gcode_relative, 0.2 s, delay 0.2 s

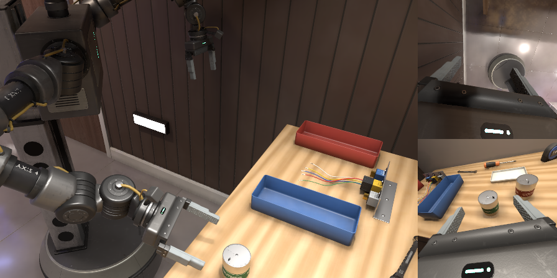R 356 -698 894, 82 -45 -35, -48 -88 0, 110. L 508 6 976, 10 -14 -99, -79 -62 0, 110. Camera 259 -1140 1448, 19 81 -55, 97 -23 0

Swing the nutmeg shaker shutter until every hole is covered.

T1 G91 G1 X-0.6 Y0.4 Z1.1 A-0.1 B-0.2 C0.1 S110.0
